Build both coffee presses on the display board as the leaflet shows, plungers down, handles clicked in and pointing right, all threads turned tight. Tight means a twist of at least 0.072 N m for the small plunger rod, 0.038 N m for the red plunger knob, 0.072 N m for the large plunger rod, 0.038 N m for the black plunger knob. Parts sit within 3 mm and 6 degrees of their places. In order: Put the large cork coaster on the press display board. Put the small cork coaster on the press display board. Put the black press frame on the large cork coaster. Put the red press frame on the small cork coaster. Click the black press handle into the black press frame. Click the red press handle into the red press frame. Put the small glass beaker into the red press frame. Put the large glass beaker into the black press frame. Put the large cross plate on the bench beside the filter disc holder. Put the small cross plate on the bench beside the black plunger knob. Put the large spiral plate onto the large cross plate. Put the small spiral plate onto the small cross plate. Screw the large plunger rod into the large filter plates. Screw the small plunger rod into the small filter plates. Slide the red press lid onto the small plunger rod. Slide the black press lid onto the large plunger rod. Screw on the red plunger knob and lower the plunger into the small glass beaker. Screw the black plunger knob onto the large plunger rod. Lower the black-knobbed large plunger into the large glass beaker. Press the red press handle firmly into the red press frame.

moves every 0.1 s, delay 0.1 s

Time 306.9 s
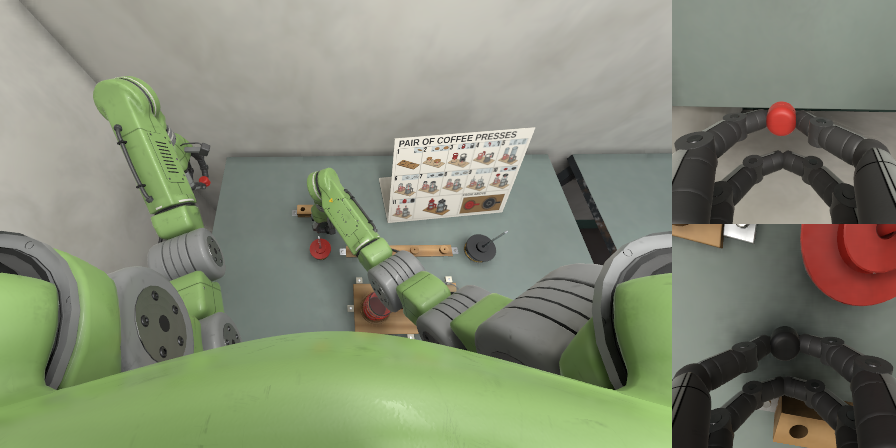C566 R490709337500600500403500474017t518485645i518518646m482504640r482495640e529633272 L404648343499600500500500400017t518514646i518481647m482495642r482504642e433612276 E500566

Ri500446456
hold
R501498499 L504499498
R500492499 L517503497500497500500
R502485499e500500500 L532508497500495500500e514503490
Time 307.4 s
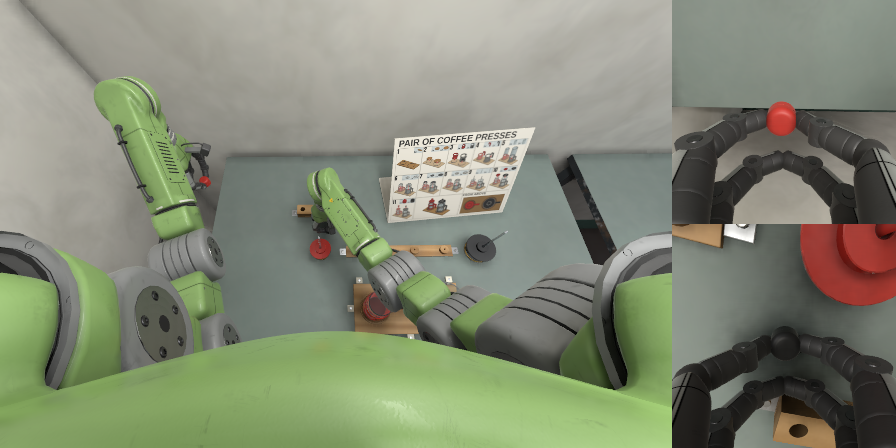C566 R490708337500600500403500474017t519485645i518518646m482504641r482495640e529633272 L405648343499600500500500400017t518514646i518481647m482495642r482504642e434612276 E500566

R511478499500494500500e506499496 L548513495500493500500
R523476499500486500500 L558514495500491500500
R540475499500475500500 L563515494500491500500
R555476500500467500500 L561515495500491500500
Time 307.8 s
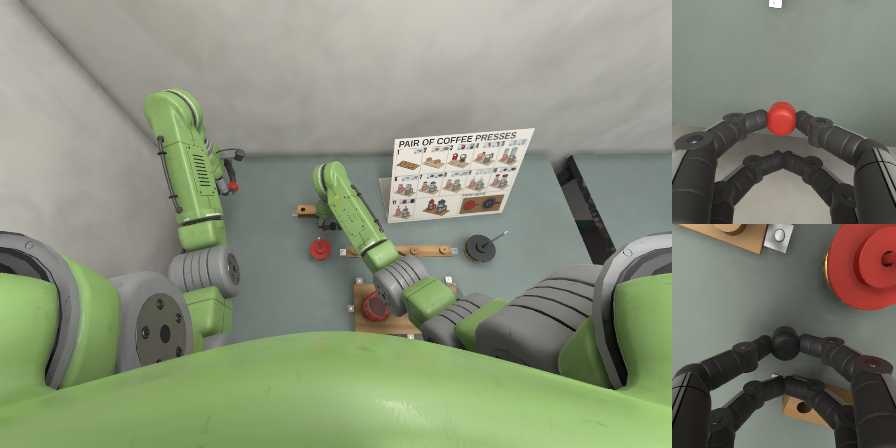C566 R496700337500600500408500461017t519485645i518518646m482504641r482495640e532633270 L425655342499600500511500401017t518514646i518481647m482495642r482504642e441616271 E500566

R562477501500462500500 L551512496500493499500
R561478501499462500500 L541509497500494499500
R553481501499467499500 L538508496500495499500
R546483501500472499500 L540509494500495499500
